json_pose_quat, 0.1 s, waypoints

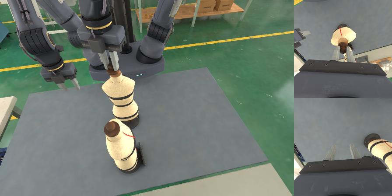R 323 -262 232, 0 0 -100, -2 100 0, 45. L 412 -45 403, 0 0 -100, 40 91 0, 20. Base. Camera 765 15 691, -58 9 -81, 17 99 -2
{"right": {"position": [0.323, -0.262, 0.232], "rotation": [0.002, -0.010, 1.000, -0.002], "gripper": 0.045}, "left": {"position": [0.412, -0.045, 0.403], "rotation": [0.001, -0.206, -0.979, -0.002], "gripper": 0.020}, "base": [0.000, 0.000, 0.000]}

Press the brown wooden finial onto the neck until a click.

{"right": {"position": [0.323, -0.262, 0.233], "rotation": [0.003, -0.015, 1.000, -0.003]}, "left": {"position": [0.413, -0.047, 0.402], "rotation": [-0.001, -0.200, -0.980, -0.001], "gripper": 0.000}, "base": [0.001, 0.000, 0.000]}
